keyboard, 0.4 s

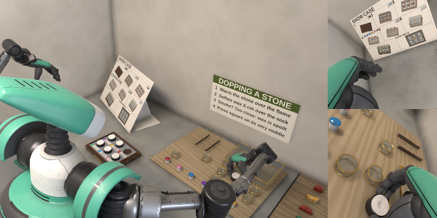R 320 900 905, 0 100 0, -51 0 86, 34, tips 15 22 125, 23 71 126, 6 71 125, -10 40 65, -21 39 58. L -511 607 1165, 0 100 0, -59 0 -81, 96, tips 15 12 123, 21 -106 124, 4 -106 125, -13 -107 122, -28 -104 102. Base. Camera 932, 1 53 85, 100 -1 0

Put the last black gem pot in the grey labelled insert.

R> a5 r34 w1 x16 thumb 1 3 -1 index 0 -5 -1 middle 0 -5 -1 ring 0 0 -2 little 1 1 -1
